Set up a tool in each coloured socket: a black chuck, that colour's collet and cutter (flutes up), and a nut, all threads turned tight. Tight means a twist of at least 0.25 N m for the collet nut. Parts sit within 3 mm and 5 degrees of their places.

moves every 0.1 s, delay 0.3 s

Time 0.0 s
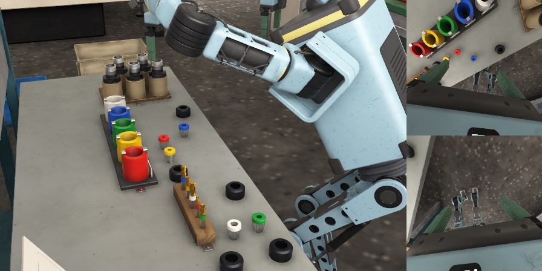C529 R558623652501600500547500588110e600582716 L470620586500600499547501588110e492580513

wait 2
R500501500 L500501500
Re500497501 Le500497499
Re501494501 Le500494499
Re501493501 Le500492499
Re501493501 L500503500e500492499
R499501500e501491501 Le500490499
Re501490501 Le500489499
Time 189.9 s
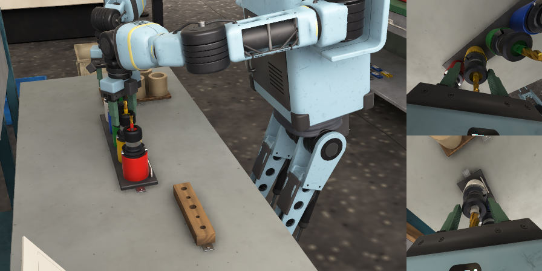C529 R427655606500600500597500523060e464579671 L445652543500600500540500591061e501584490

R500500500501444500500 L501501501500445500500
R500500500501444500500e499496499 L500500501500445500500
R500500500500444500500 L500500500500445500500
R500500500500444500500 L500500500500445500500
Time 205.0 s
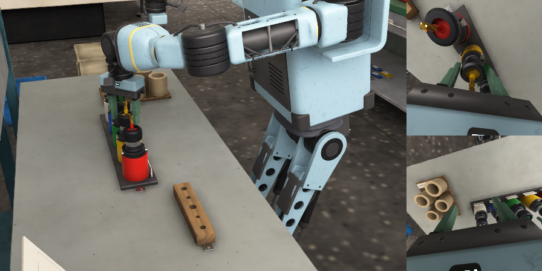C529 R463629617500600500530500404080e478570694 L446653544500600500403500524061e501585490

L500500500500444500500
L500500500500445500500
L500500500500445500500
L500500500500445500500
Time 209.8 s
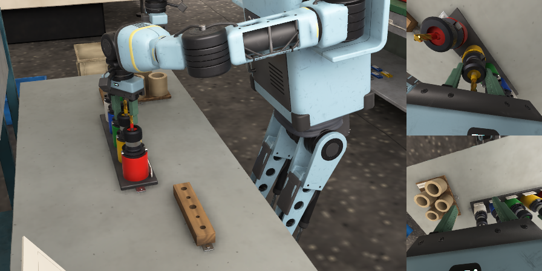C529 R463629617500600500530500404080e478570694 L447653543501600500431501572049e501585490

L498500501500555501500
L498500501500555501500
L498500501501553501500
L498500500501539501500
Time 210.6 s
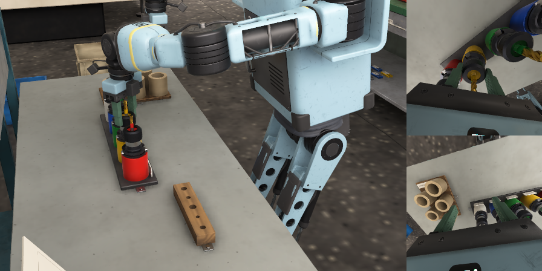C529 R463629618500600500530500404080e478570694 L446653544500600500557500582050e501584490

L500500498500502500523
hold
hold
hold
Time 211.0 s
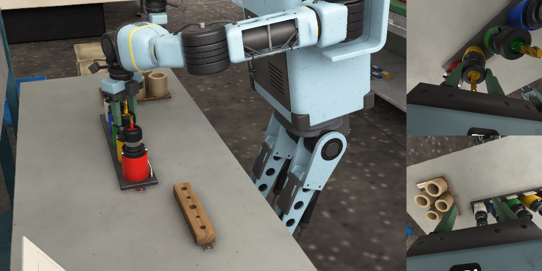C529 R463629618500600500530500404080e478570694 L446653544500600500559500580050e501584490

L500500501
hold
L500499500
L500493500
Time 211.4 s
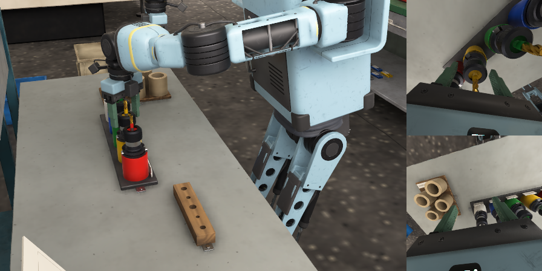C529 R463629617500600500530500404080e478570694 L446653543500600500560500580073e501584490

L500484500
L500471500
L501461500
L507462500500497500500
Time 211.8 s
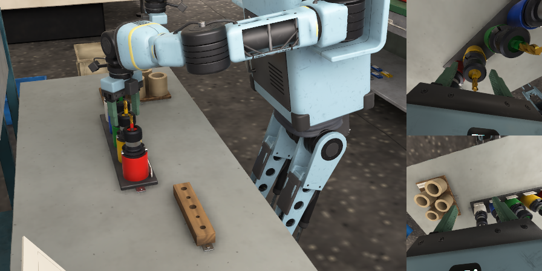C529 R463629617500600500530500405080e478570694 L446650543500600500560500580073e501582490

L515470500500493500507e504480489
L530479501500489500500
L544486501500485500500
L552492501500482499500
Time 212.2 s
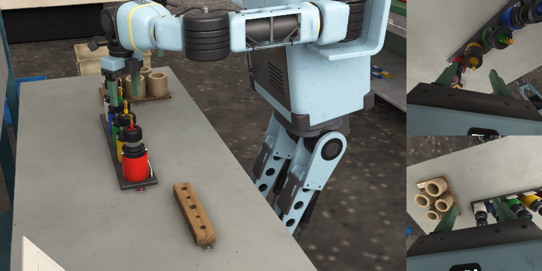C529 R463629617500600500530500404080e478570694 L449635543500600500556500583080e502574486

L554494501500481499500
L553496502500482499500
L549498502500484499500
L537499501500488499500
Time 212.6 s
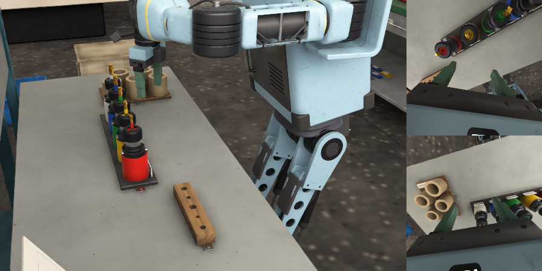C529 R463629617500600500530500404080e478570694 L470630544500600500534500594080e508570476

L524499500500492500500
L511500500500496500500
hold
hold
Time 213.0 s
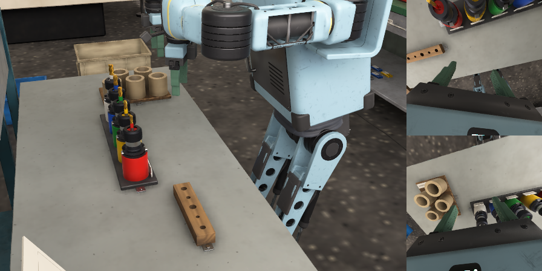C529 R463629617500600500530500404080e478570694 L486629544499600500516500599080e511569470

L500500500
L500500500500500499488
L497500498500497499500
L494501496500494500500
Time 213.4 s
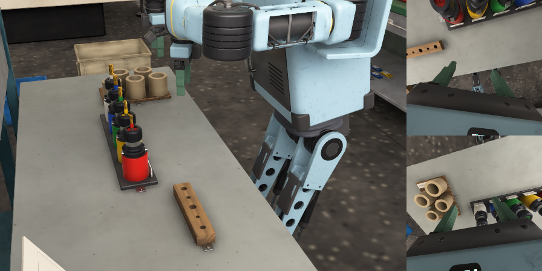C529 R463629617500600500530500404080e478570694 L487629544500600500515500599080e511569470

L489501493500491500500
L485501490500487500500e503497496
L482501488500484500500
L481501487500483500500
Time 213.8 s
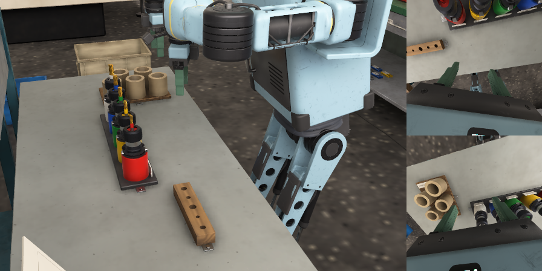C529 R463629617500600500530500405080e478570694 L484629542500600500507500600068e512569470

L480502487500482500500
L480502486500482500500
L480501486500482501500
L480501487500482501500
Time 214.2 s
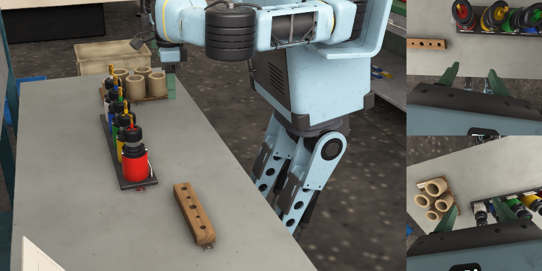C529 R463629617500600500530500404080e478570694 L476630537501600500482500598068e513569468

L480501487500483500500
L480502487500483500500
L480502487500482500500
L480502487500482500500
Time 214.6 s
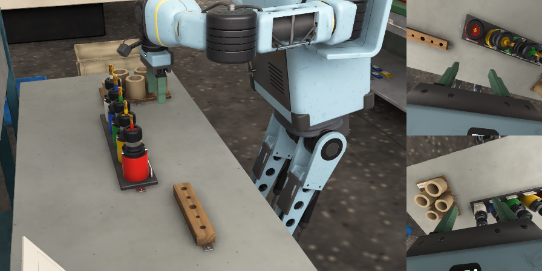C529 R463629617500600500530500405080e478570694 L467631531500600500456500590068e513570468

L481501487500483500500
L483501488500485501500
L486501491500488501500
L490501494500491500500
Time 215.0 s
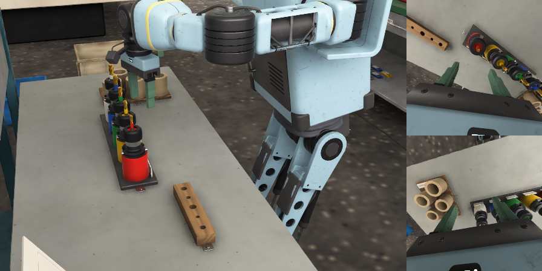C529 R463629617500600500530500404080e478570694 L459631525501600500434500575068e512571469

L493501496500493500500
L494500496500495500500
hold
hold
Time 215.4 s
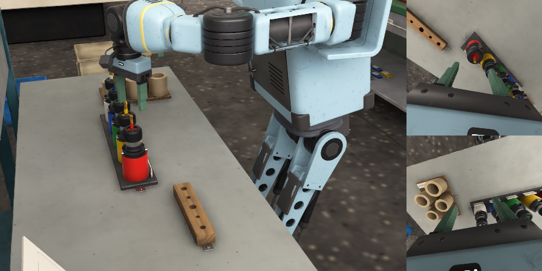C529 R463629617500600500530500404080e478570694 L454632522500600500423500564068e511571470

hold
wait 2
L500507500
L500515500
L501527500
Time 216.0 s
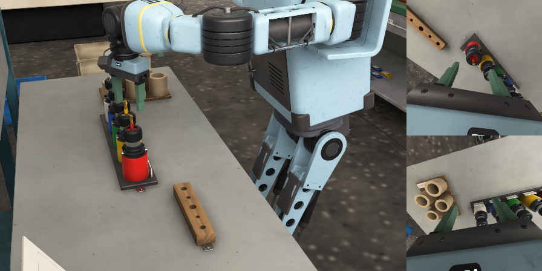C529 R463629617500600500530500404080e478570694 L453632522500600500422500563068e511571470

L501535500
L500536500e499515503
L500530500e499511503
L500521500
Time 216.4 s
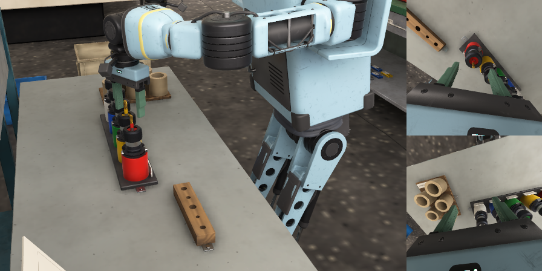C529 R463629617500600500530500404080e478570694 L453640522500600500422500563068e511577470

L501516500
L499507500
hold
hold
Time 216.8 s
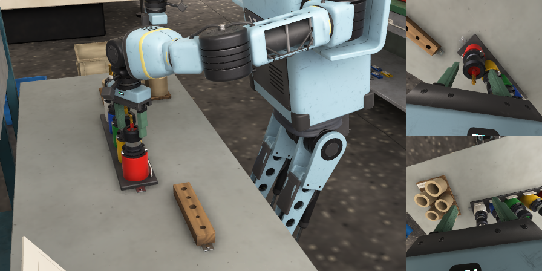C529 R463629617500600500530500404080e478570693 L454652522501600500422500563068e511581471

L501500500500500500473
hold
L500500500
hold
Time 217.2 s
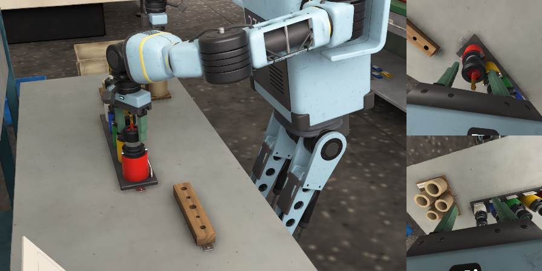C529 R463629617500600500530500405080e478570694 L453653522500600500422500563066e511581471

hold
hold
L499500500500517500500
L499500500500534500500
L499500500500543501500
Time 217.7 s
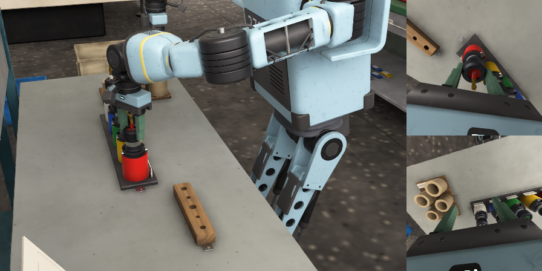C529 R463629617500600500530500405080e478570693 L454653522500600500422500563049e511581471

L499500500500542501500
L499500500500538501500
L500500500500531500500
L500500500500524500500
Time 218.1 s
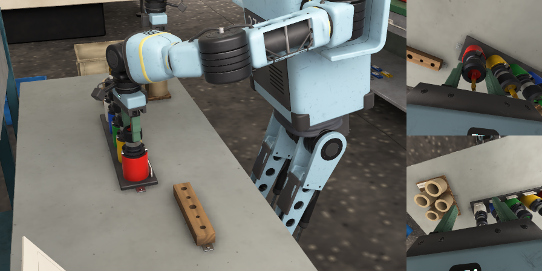C529 R463629617500600500530500404080e478570693 L453653522500600500466500594050e511581472

L499500499500517500500
L499500499500510500500
hold
hold
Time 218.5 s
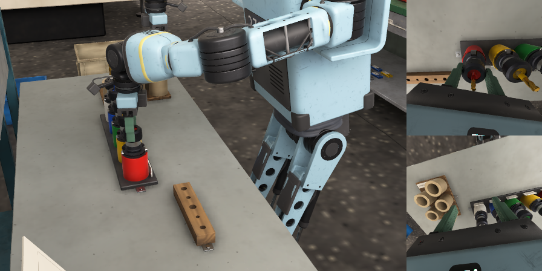C529 R463629617500600500530500404080e478570694 L453653522500600500501500600050e510581472

L501500499500501500523
hold
hold
hold
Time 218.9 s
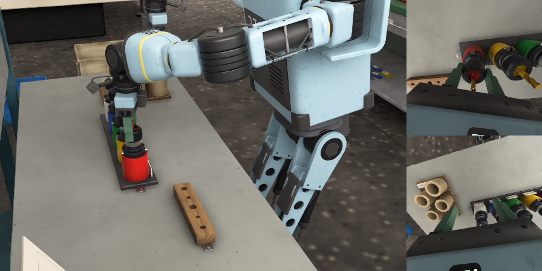C529 R463629617500600500530500404080e478570694 L453653522500600500504500600059e510581472

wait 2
L500499500
L500493500
L500485500
L499472500
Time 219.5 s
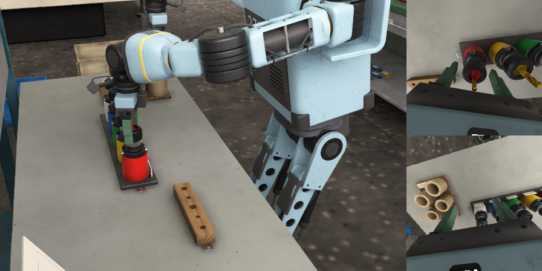C529 R463629617500600500530500404080e478570693 L453653521500600500505500600072e510581472

L501463501
L506464503500498500500
L514471505500495500508
L528479508500491500500e509485488
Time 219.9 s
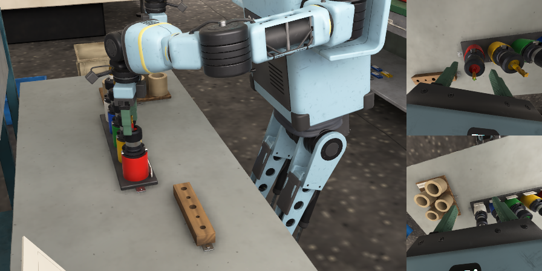C529 R463629617500600500530500405080e478570694 L453642522500600500505500600072e511576471

L540486513500489500500e512487485
L548491515500487499500e512491486
L550493516500487499500
L548495516501487500500
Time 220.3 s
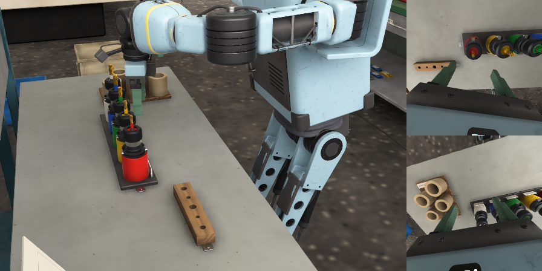C529 R463629617500600500530500404080e478570694 L464632525500600500493500600080e514569466

L544497515501488500500
L533498511500491499500
L521498507500495499500
L510499504500498499500
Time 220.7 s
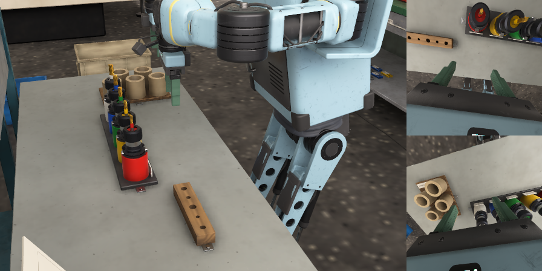C529 R463629617500600500530500404080e478570694 L485630532499600500474500597080e519567462

hold
hold
hold
hold
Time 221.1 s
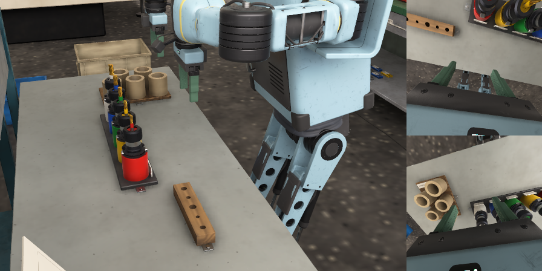C529 R463629617500600500530500404080e478570694 L490629534500600500470500595080e519567461

hold
hold
hold
hold
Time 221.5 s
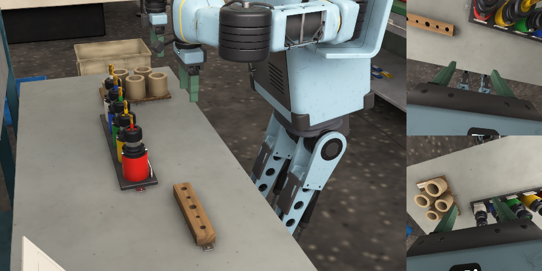C529 R463629617500600500530500404080e478570693 L490629534500600500470500595080e519567461

hold
hold
hold
hold
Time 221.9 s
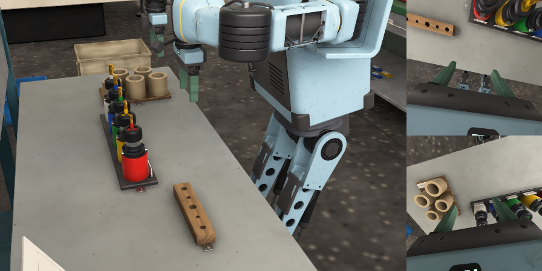C529 R463629617500600500530500405080e478570693 L490629534500600500470500595080e519567461

done
